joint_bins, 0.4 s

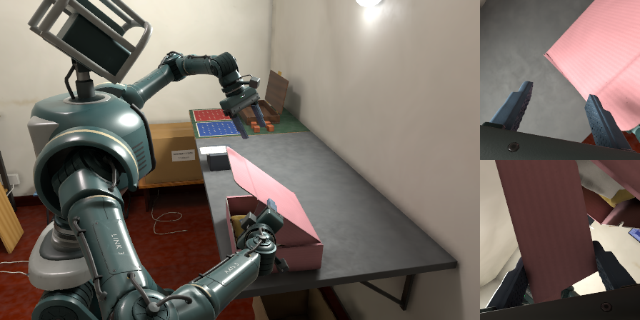R joints 41 68 -65 115 -22 27 -149, 418 -112 170, 27 95 -15, -64 6 -77, 70. L joints 114 49 -93 116 93 -79 4, 460 146 310, 40 -16 -90, -84 -45 -30, 64. Torso joints 390. Base. Camera 202 -875 666, 19 90 -40, 98 -21 0

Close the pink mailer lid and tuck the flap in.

128 128 128 128 128 128 128 150 140 85 135 119 154 109 121 173 128 128 128 128
